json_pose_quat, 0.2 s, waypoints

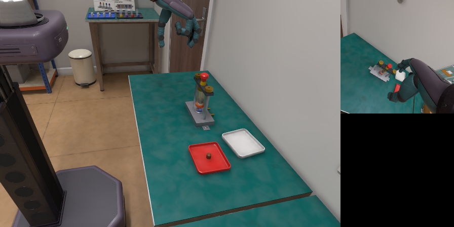R 478 -76 287, 0 0 -100, 100 -1 0, 70, tips 15 4 124, 23 89 125, 7 90 125, -10 40 66, -21 39 59. Base. Camera 306 -677 485, 21 78 -59, 97 -23 5
{"arm": {"position": [0.478, -0.076, 0.287], "rotation": [0.001, 0.709, 0.705, 0.001], "gripper": 0.070, "thumb": [0.015, 0.004, 0.124], "index": [0.023, 0.089, 0.125], "middle": [0.007, 0.090, 0.125], "ring": [-0.010, 0.040, 0.066], "little": [-0.021, 0.039, 0.059]}, "base": [0.000, 0.000, 0.000]}

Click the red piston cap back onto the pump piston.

{"done": true}
